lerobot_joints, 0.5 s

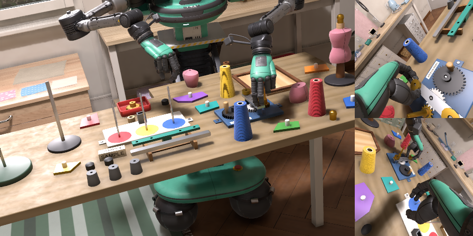R joints 75 58 -64 108 80 -62 2, 517 -134 140, 0 0 -100, 71 71 -1, 30, tips 15 24 125, 24 69 125, 6 69 126, -10 40 66, -22 39 60. L joints 87 32 -86 72 63 -53 31, 663 131 64, -1 -1 -100, -96 28 1, 20, tips 16 -31 124, 24 -67 125, 6 -65 125, -10 -41 58, -21 -40 53. Torso joints 224. Camera 2001 -187 671, -91 4 -42, 11 98 -14
{"right_j1.pos": 74.9, "right_j2.pos": 57.8, "right_j3.pos": -64.5, "right_j4.pos": 108.1, "right_j5.pos": 79.6, "right_j6.pos": -61.7, "right_j7.pos": 2.2, "right_grip.pos": 31, "right_thumb_x.pos": 15.4, "right_thumb_y.pos": 24.4, "right_thumb_z.pos": 124.8, "right_index_x.pos": 23.6, "right_index_y.pos": 69.3, "right_index_z.pos": 124.9, "right_middle_x.pos": 5.9, "right_middle_y.pos": 69.1, "right_middle_z.pos": 125.8, "right_ring_x.pos": -9.9, "right_ring_y.pos": 40.3, "right_ring_z.pos": 66.1, "right_little_x.pos": -21.7, "right_little_y.pos": 39.0, "right_little_z.pos": 59.8, "left_j1.pos": 86.9, "left_j2.pos": 31.5, "left_j3.pos": -86.0, "left_j4.pos": 72.1, "left_j5.pos": 63.5, "left_j6.pos": -53.1, "left_j7.pos": 30.7, "left_grip.pos": 21, "left_thumb_x.pos": 15.7, "left_thumb_y.pos": -30.7, "left_thumb_z.pos": 123.7, "left_index_x.pos": 23.7, "left_index_y.pos": -66.7, "left_index_z.pos": 125.4, "left_middle_x.pos": 6.3, "left_middle_y.pos": -65.1, "left_middle_z.pos": 125.2, "left_ring_x.pos": -9.6, "left_ring_y.pos": -40.7, "left_ring_z.pos": 57.8, "left_little_x.pos": -21.1, "left_little_y.pos": -39.5, "left_little_z.pos": 52.6, "t1.pos": 223.9}

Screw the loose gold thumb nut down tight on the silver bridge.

{"right_j1.pos": 74.9, "right_j2.pos": 58.0, "right_j3.pos": -64.4, "right_j4.pos": 108.3, "right_j5.pos": 79.6, "right_j6.pos": -61.7, "right_j7.pos": 2.2, "right_grip.pos": 31, "right_thumb_x.pos": 15.1, "right_thumb_y.pos": 23.9, "right_thumb_z.pos": 124.3, "right_index_x.pos": 23.5, "right_index_y.pos": 69.4, "right_index_z.pos": 124.9, "right_middle_x.pos": 6.0, "right_middle_y.pos": 69.0, "right_middle_z.pos": 125.8, "right_ring_x.pos": -9.9, "right_ring_y.pos": 40.3, "right_ring_z.pos": 65.6, "right_little_x.pos": -21.5, "right_little_y.pos": 39.0, "right_little_z.pos": 59.9, "left_j1.pos": 83.6, "left_j2.pos": 23.5, "left_j3.pos": -73.9, "left_j4.pos": 47.4, "left_j5.pos": 99.1, "left_j6.pos": -61.4, "left_j7.pos": -47.0, "left_grip.pos": 6, "left_thumb_x.pos": 15.3, "left_thumb_y.pos": -41.3, "left_thumb_z.pos": 120.8, "left_index_x.pos": 22.6, "left_index_y.pos": -57.6, "left_index_z.pos": 123.4, "left_middle_x.pos": 5.9, "left_middle_y.pos": -56.6, "left_middle_z.pos": 122.2, "left_ring_x.pos": -10.0, "left_ring_y.pos": -42.8, "left_ring_z.pos": 55.8, "left_little_x.pos": -21.2, "left_little_y.pos": -40.5, "left_little_z.pos": 51.2, "t1.pos": 223.9}
